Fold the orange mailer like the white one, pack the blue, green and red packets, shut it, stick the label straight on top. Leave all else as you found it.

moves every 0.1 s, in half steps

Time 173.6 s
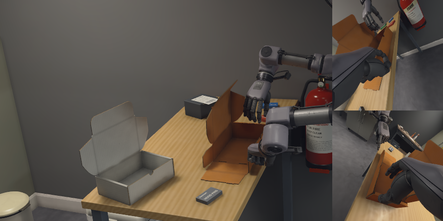C520 R573678696496600496445495417060t515509624i524584626m505584625r486584622l464585609e654624675 L560694617485598516505517402000t533422594i526390621m505460564r489462559l473463554e635619561

R477582512507492489500
R494586505504498496500
R500578500
R500558500
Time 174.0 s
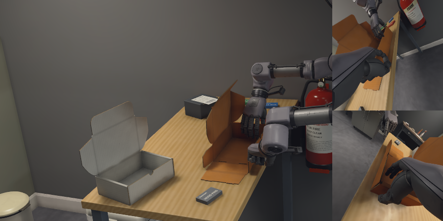C520 R571695697500600498446498416060t515509624i524584626m505584625r486584622l464585609e647624680 L560694617485598516505517402000t533422594i526390621m505460564r489462559l473463554e635619561

R502540500
R500520500
hold
hold
hold
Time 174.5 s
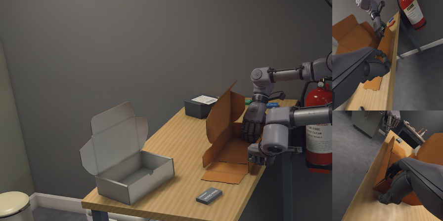C520 R571699697499600498446498416060t515509624i524584626m505584625r486584622l464585609e646623681 L560694617485598516505517402000t533422594i526390621m505460564r489462559l473463554e635619560

R502502500
R502510500
R504520498
R506524497
